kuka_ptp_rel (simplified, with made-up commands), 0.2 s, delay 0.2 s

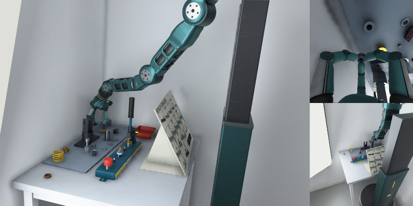R joints 20 31 46 -11 -35 -142, 594 -163 49, 17 17 -97, -70 71 0, 19, tips 0 -18 136, 16 9 137, -15 8 137. Torso joints 809. Base. Camera -51 1152 563, 23 -94 -25, -96 -25 8

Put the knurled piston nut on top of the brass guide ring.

PTP_REL {A1 0.01, A2 -0.19, A3 0.80, A4 0.19, A5 -0.62, A6 -0.23}
GRIP(4.2)
SET_thumb({thumb_x 0.0, thumb_y -1.4, thumb_z 1.2})
SET_middle({middle_x 0.1, middle_y 0.9, middle_z -1.1})
SET_torso({t1 4.7})
